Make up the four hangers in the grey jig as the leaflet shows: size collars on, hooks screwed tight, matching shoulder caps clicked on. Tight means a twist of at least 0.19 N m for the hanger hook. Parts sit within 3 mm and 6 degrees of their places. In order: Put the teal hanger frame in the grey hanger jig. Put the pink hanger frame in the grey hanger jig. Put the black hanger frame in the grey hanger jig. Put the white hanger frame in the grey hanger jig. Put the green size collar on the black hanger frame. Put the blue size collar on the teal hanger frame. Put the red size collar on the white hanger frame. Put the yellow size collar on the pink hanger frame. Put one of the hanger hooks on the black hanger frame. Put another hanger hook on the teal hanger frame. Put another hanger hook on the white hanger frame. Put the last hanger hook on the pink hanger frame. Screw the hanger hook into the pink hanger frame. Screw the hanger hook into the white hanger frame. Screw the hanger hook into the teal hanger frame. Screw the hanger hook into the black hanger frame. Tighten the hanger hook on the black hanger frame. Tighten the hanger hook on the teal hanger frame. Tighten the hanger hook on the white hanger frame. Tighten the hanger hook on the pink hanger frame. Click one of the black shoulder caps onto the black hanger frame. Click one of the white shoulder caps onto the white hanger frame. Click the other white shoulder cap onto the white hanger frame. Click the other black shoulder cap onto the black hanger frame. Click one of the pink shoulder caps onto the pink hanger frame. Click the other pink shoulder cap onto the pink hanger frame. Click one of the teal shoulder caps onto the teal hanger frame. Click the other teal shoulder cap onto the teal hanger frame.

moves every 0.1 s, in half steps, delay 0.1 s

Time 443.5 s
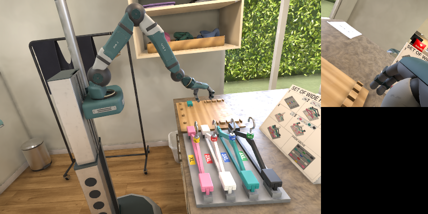C523 R555602503521596519598479499056t515511624i521582625m504582625e473482482

R486534635525494504500
R486534635524496506500
R488534636524496506500
R488534636523496508500
R486536635524496510500
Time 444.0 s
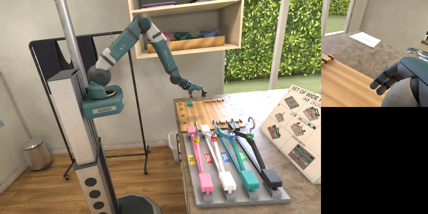C523 R552611538515591539599484499056t515511624i521582625m504582625e478492498

R486536635524498510500
R487536633524498510500
R488534631521498511500
R488536627521500511500
R492544606518500509500
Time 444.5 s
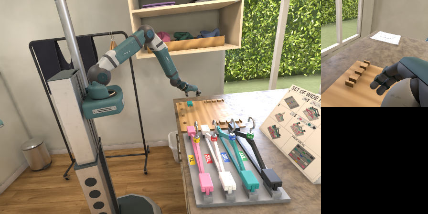C523 R548620573506582557600494499056t515511624i521582625m504582625e479505514

R494552580514500507500
R496548546
R499536520504500502500
R501518503
hold
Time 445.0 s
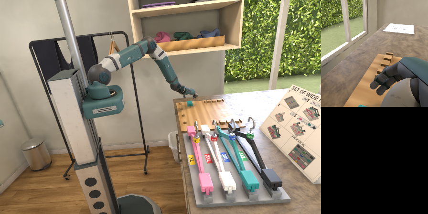C523 R546631591501577564600500499056t515511624i521582625m504582625e479520524

R501500498
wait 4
R501500498
hold
hold
hold
R500508500
R500516500
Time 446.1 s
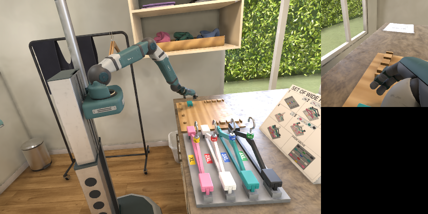C523 R546632591501576564600500499056t515511624i521582625m504582625e480520524

R501530498
R501538498
R501542498
R500538500
R500530500500500500500
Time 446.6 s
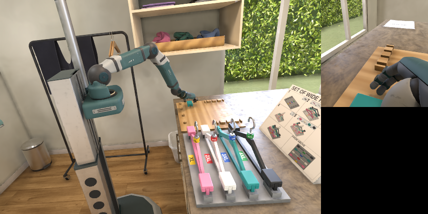C523 R546641591501577564600500499056t515511624i521582625m504582625e481527525

R501522498
R501512498
hold
hold
Rt500505500i500495500m500496500
hold
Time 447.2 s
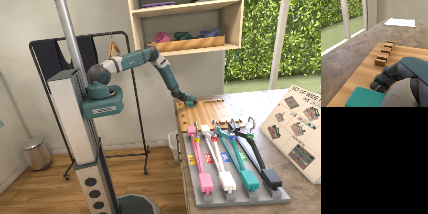C523 R546644591501576564600500499055t515511624i521582625m504582625e482531525

Rt500505500i500495500m500496500
Rt500504500i500495500m500495500
Rt500504500i500495500
Rt500504500i500495500m499500500
Ri500495500
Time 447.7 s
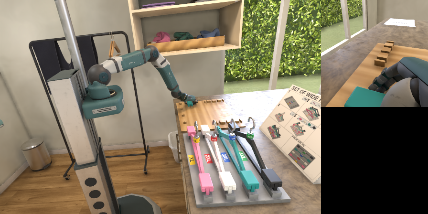C523 R547644591501577564600500499043t516518624i521574625m505578625e482531525

Rt499500500i500499500m499500500
Rt500504499i500497499m500498500
Rt500506499i500496499m500497500
R500502500495496502500m500496500
R501500503484490501500
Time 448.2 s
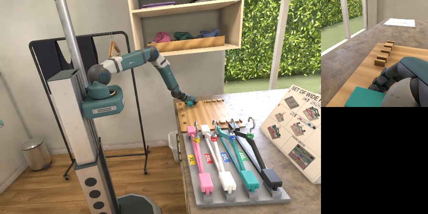C523 R546645591501577564600500499041t515519624i521573625m505578625e482531525

R500500504473480500500
R500498509463472497500i500495500
R500498509458464494500t500506500i500494499
R500498509457460491500
R500498509460458490500
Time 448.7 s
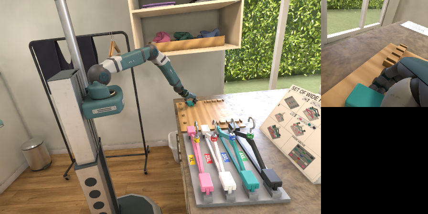C523 R547645591492592539598499522039t516520624i521573626m504575625e481529526

R498500508464456488500
R495502509467454485500
R496502507468452483500t499505499
R495502506472452481500t499506499m500499500
R495502506473452479500
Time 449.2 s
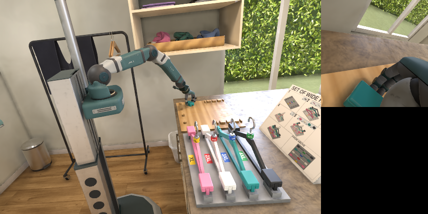C523 R546644592496600506581500559039t516519625i521573625m504575625e480530527

R495502504476452476500
R494504503477452475500t500506499
R494488503483462477500
R495464502490478488500
R499450502t500505499i500495499
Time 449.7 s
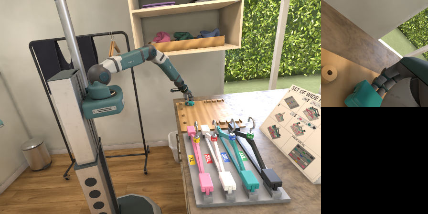C523 R546643592517598489553500585039t515520624i521573625m504574625e479529529

R500454500t501503499i499496499m500501500
R501472498500500500500i499496500
R502486501
Rt501504500
R500498500
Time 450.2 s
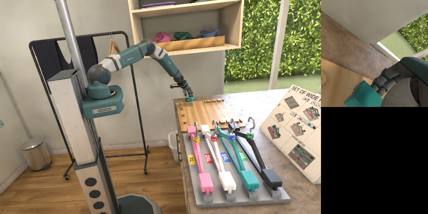C523 R546635592518598489552500586040t515519624i521573626m504575625e477522528

hold
hold
hold
R499488497
R501474489500502500500
R507464465502506501500
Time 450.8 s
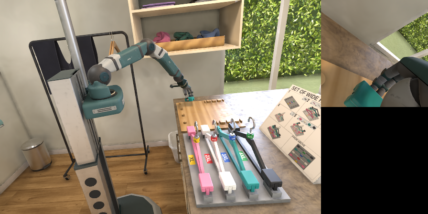C523 R546633592518598489552500586040t515519624i521573626m504575625e477522527

R513462437502512501500
R521470405503520504500
R526482381503524504500
R527490365503528504500
R528492364503528504500
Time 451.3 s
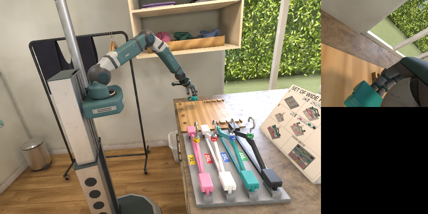C523 R550626570515598489564499577040t515519624i521573626m504575625e479510519

R528492364503528504500
R528492364503530504500t500505499
R529492362503530504500t500507499i500494499m500499500
R529490362503530504500
R529490362504532502500t501507499
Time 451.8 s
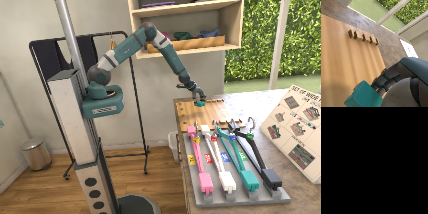C523 R557624536509599489582499557039t515519624i521573626m504575625e483501503

R529492362504532502500m500499500
R529492362504532502500
R528492361504532502500i500493499
R528490361504532502500
R528490361504532502500
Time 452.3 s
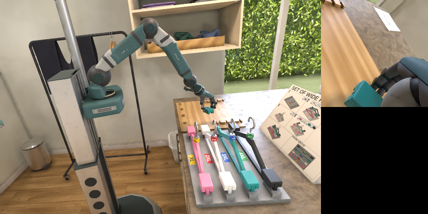C523 R564622502504599491595499531039t515520624i521573626m504574625e486497487

R528490361504532502500
R526496364504530500500
R521514387503524499500
R515534415502518501500
R509540453500510500500i499494499
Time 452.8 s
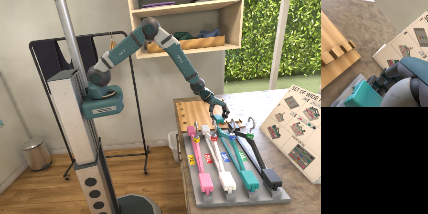C523 R570623471501600494600499506039t515520624i521572626m504574625e488498471

R504532479t502505500
R499518493t502504500i499495499m500501500
R499508497
Rt501505499
Rt500505499i500496499
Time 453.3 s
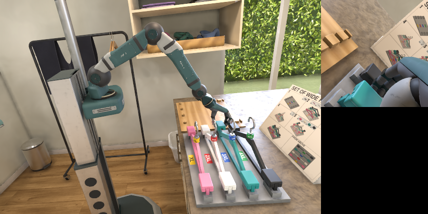C523 R571629467501600494600499503040t516519625i521572626m504575625e491504468

hold
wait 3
R499500502
hold
hold
hold
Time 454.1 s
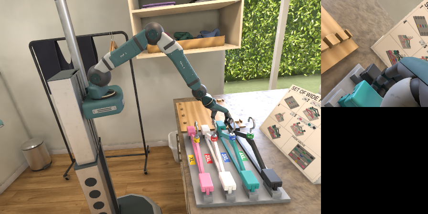C523 R571629467501600494600499504040t516519624i521573626m504575625e491504468

R498504499
R496508500
R496512500
R498512499
R500512500
R500512500
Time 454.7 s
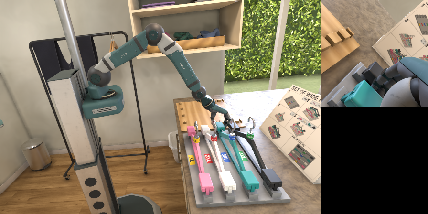C523 R570631467501600493600499504040t516519624i521573626m504575625e492505468

R500512500
R500510500
R500506500
hold
hold
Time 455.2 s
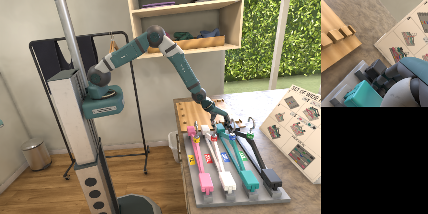C523 R570633467501600494600499504040t516519624i521573626m504575625e493507468

Rt500506499i500494499m500499500
R500502500t500510499i500492499m500498500
R500504500t501511498i500491498
R500508500t501511498m500498499
R500512500t501512498i500490498m500498499
R500516500t501515497i500489498m500497499
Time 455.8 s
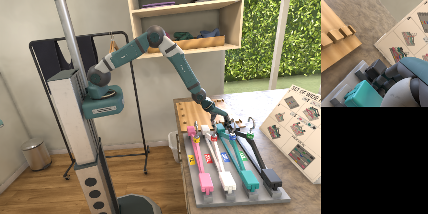C523 R570634467501600494600499503038t515520624i521572625m504573625e493507468

R500516500t502518497i500488498
R500516500t502520496i500486497m500497500
R500516500t502522495i499484496m500496499
R500514500t503525494i499483496
R500508500m500496499
R500500500
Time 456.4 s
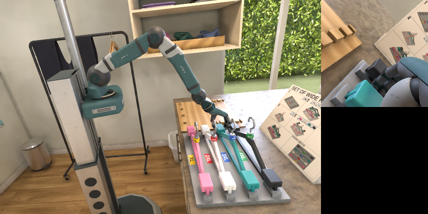C523 R570634467502600494600498503037t515520624i521571625m504572624e494508468

R500494500
R500490500
R500490500t502521495i500484496m500496499
Rt502517496i500487497m500498499
hold
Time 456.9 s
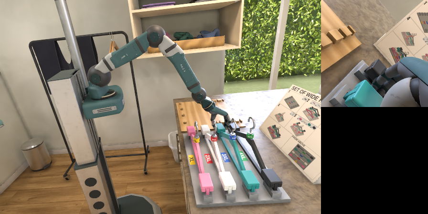C523 R570633467501600494600499503037t515521624i521572626m504573625e493507468

R500498500t502518496i499486497m500497499
Rt502520495i499484496m500496499
Rt502517496i499487497m500497499
Rt501513498i500490498m500498500
R500504500t500504500i500497500m500499500
R500508500t500499500i500501500m500501500
Rt500497500i500503500m500503500
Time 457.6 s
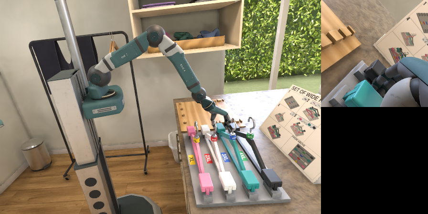C523 R570633467501600494600499503038t515520624i521572626m504573625e493507468

R500500500t500495500i500505500m500505500
R500488500t500491499i500510499m500509500
R500476500t500493500i500508500m500506500
R500454500t500496500i500504500m500504500
R500432500
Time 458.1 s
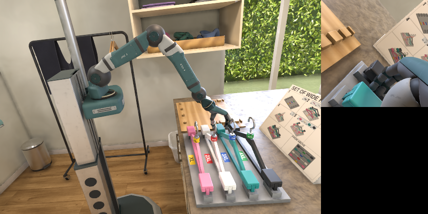C523 R570631467501600493600499504055t515512624i521582625m504581625e492505468

R498406499
R496388503t500501500
R488384519500498500500
R475390539500494500500
R460408563499488502500
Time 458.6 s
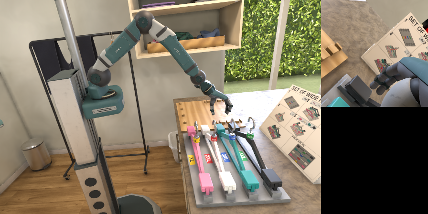C523 R569607468502600494600498504056t515511624i521582626m504582625e481489469

R448426581499484502500
R438446596501482503500
R436458602501480503500
R434464605499478502500
R436468602500478500500
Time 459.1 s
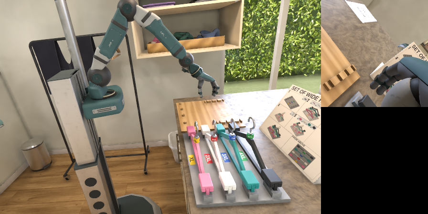C523 R556589488502600494598499518056t515511624i521582626m504582625e464475476

R441472591500480500500
R451476576501482503500
R466484557501488503500
R481492537502492501500
R492496520
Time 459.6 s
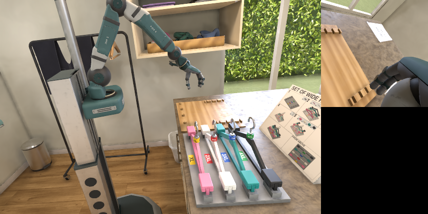C523 R542582508503600494594499534056t515511624i521582626m504582625e453469481

R497500510500498500500
R499500502
hold
R500500500
hold
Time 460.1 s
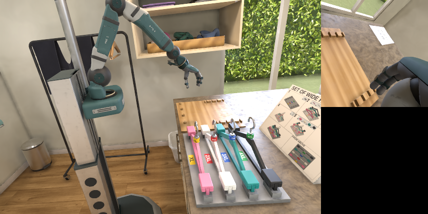C523 R541582510503600494593499536056t515511624i521582626m504582625e452469482

hold
hold
hold
hold
hold
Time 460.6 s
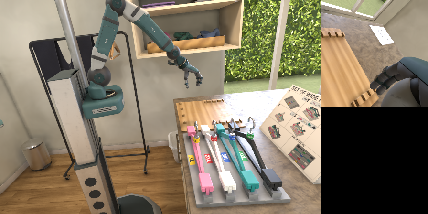C523 R541582510503600494593499536056t515511624i521582626m504582625e452469482

done
